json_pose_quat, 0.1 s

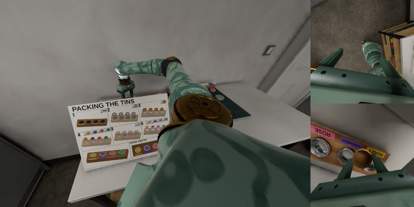R 457 -557 111, 0 1 -100, 27 96 1, 56. L 361 309 329, 0 0 -100, 0 -100 0, 110. Base. Head -70 39. Camera 86 -81 536, 27 -73 -63, -94 -34 0
{"right": {"position": [0.457, -0.557, 0.111], "rotation": [0.001, -0.138, -0.990, -0.004], "gripper": 0.056}, "left": {"position": [0.361, 0.309, 0.329], "rotation": [0.000, -1.000, -0.001, 0.000], "gripper": 0.110}, "base": [0.000, 0.000, 0.000], "head": [-1.220, 0.681]}

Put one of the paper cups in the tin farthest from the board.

{"right": {"position": [0.487, -0.545, 0.110], "rotation": [-0.005, -0.134, -0.991, -0.002]}, "left": {"position": [0.360, 0.309, 0.329], "rotation": [-0.001, -1.000, -0.001, 0.000]}, "head": [-1.218, 0.681]}
